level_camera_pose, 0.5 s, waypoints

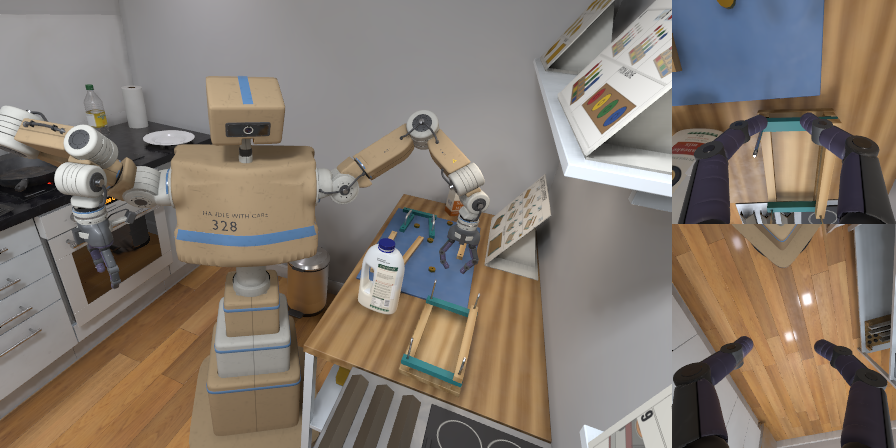R -485 580 710, 0 100 0, 74 0 -67, 62, tips 0 -40 146, 0 39 147. L 424 691 980, 0 100 -1, 91 0 -41, 33, tips 0 25 146, 0 -25 147. Base. Camera 837, 4 50 87, 100 -7 0
R379645428500600500574500433062t500500500i500500500 L606673495500600499591500459033t500500500i500500500 B500500500

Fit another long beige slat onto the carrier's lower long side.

R379645427500600499574500433062 L621680539500600500591500459033
